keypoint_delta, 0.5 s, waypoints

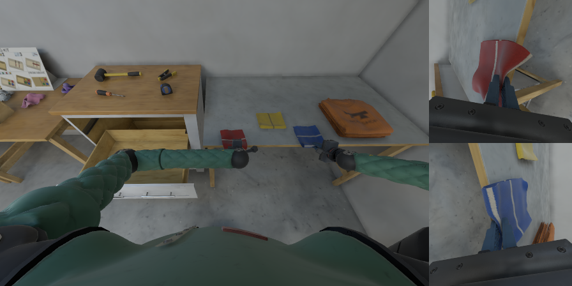R 578 671 487, -6 57 82, 0 -82 57, 8. L 117 664 487, 6 60 80, 0 80 -60, 7. Base. Head 0 53. Camera 1486, 0 80 60, 100 0 0

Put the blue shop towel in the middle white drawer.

R501495499499497502499505497 L475361570500548437499566442 E500500
